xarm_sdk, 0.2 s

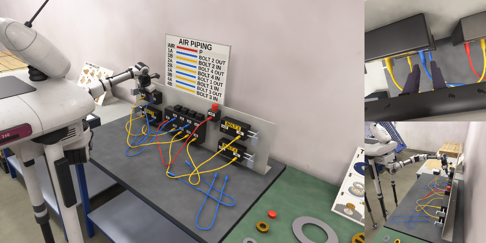R 884 267 1076, 35 11 -93, -1 -99 -12, 23. Base. Camera -150 -853 1705, 69 57 -46, 65 -76 4
arm.set_servo_cartesian([884.3, 266.9, 1075.5, -172.7, -20.3, -3.1])
arm.set_gripper_position(175)
base.move(0.0, 0.0, 0.0)

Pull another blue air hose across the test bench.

arm.set_servo_cartesian([858.2, 241.7, 1090.6, -172.6, -19.8, -5.6])
base.move(-0.1, 0.0, 0.0)
